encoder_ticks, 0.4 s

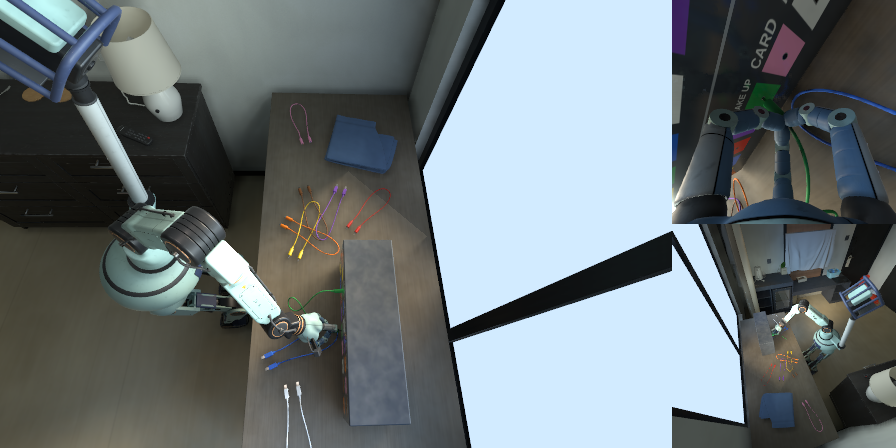R joints 43 38 107 -71 -27 -132, 480 -368 64, 64 -12 -75, -74 14 -66, 1, tips 0 -7 130, 9 3 134, -8 2 134. Torso joints 217. Base. Camera 411 -524 1208, 13 43 -89, 98 -20 5
2541,2475,3262,1241,1735,543,1,0,-7,130,9,3,134,-8,2,134,217,0,0,2048

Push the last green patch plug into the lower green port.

2538,2478,3254,1238,1738,550,0,0,1,124,-10,-6,118,12,-6,117,217,0,0,2048
